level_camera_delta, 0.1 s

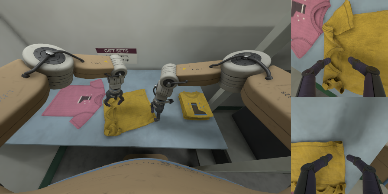R 53 548 282, -13 99 -4, 25 -1 -97, 36, tips 0 -27 146, 0 26 146. L -208 537 355, -27 96 -1, 89 26 38, 44, tips 0 31 146, 0 -30 147. Base. Head 0 52. Camera 619, 0 79 61, 100 0 0

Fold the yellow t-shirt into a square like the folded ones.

R489511504500493504501t500500500i500500500 L498509508500504508499t500500500i500500501 B500500500
